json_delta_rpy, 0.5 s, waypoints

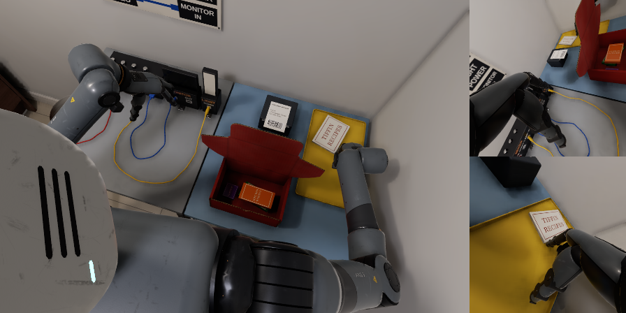R 513 -517 29, -13 -12 -99, 99 3 -13, 69, tips 17 -13 122, 29 102 125, 6 44 75, -13 41 66. L 481 107 273, -6 7 -100, -68 73 9, 96, tips 17 13 122, 29 -106 123, 6 -107 125, -18 -107 121. Base. Camera 54 -155 950, 42 2 -91, 14 -99 4

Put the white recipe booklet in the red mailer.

{"right": {"position": {"x": 15.3, "y": 4.0, "z": 28.8}, "rotation": {"roll": -1.0, "pitch": -1.9, "yaw": 7.3}, "grip": 0.71, "thumb": {"thumb_x": 0.1, "thumb_y": -0.1, "thumb_z": 0.0}, "index": {"index_x": 0.1, "index_y": 3.3, "index_z": -1.7}, "middle": {"middle_x": 0.0, "middle_y": 0.1, "middle_z": 1.0}, "ring": {"ring_x": -0.1, "ring_y": -0.1, "ring_z": -0.5}}, "left": {"position": {"x": 0.1, "y": 0.4, "z": -0.2}, "thumb": {"thumb_x": -0.1, "thumb_y": -0.1, "thumb_z": 0.0}, "index": {"index_x": 0.0, "index_y": 0.1, "index_z": 0.0}, "middle": {"middle_x": 0.0, "middle_y": 0.1, "middle_z": 0.0}, "ring": {"ring_x": 0.0, "ring_y": -0.1, "ring_z": 0.0}}, "base": {"forward": 0.3, "left": -0.1, "turn_left": 0.0}}
